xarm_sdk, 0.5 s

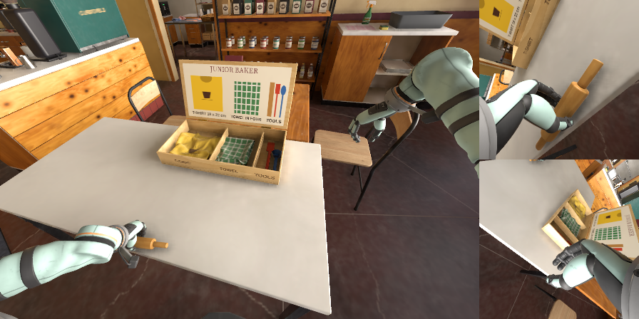R 663 -183 1007, 11 -25 -96, 15 96 -23, 20, tips 12 23 105, 18 55 105, 4 56 105. L 274 429 778, -16 23 -96, -98 -18 12, 26, tips 13 -19 104, 17 -57 105, 4 -58 105. Base. Head 17 36. Camera 157 27 1346, 68 24 -70, 29 -95 -5
right.set_servo_cartesian([663.4, -183.5, 1007.2, -166.7, 8.4, 173.1])
right.set_gripper_position(208)
right.move_thumb(12.5, 23.0, 105.0)
right.move_index(18.1, 54.9, 104.8)
right.move_middle(3.7, 55.8, 105.3)
left.set_servo_cartesian([273.7, 428.6, 778.2, 173.1, 14.3, -81.5])
left.set_gripper_position(270)
left.move_thumb(12.9, -19.1, 104.4)
left.move_index(17.3, -56.7, 105.1)
left.move_middle(3.8, -57.9, 105.3)
base.move(0.0, 0.0, 0.0)
head.move(17.3, 35.5)

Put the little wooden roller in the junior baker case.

right.set_servo_cartesian([663.2, -183.4, 1007.3, -166.8, 8.4, 173.1])
right.set_gripper_position(205)
right.move_thumb(12.4, 23.2, 105.0)
right.move_index(18.1, 55.1, 104.9)
right.move_middle(3.7, 55.3, 105.3)
left.set_servo_cartesian([275.0, 428.4, 788.4, 173.1, 14.3, -81.5])
left.set_gripper_position(115)
left.move_thumb(14.1, -40.0, 98.3)
left.move_index(17.2, -42.6, 101.2)
left.move_middle(3.6, -48.0, 101.8)
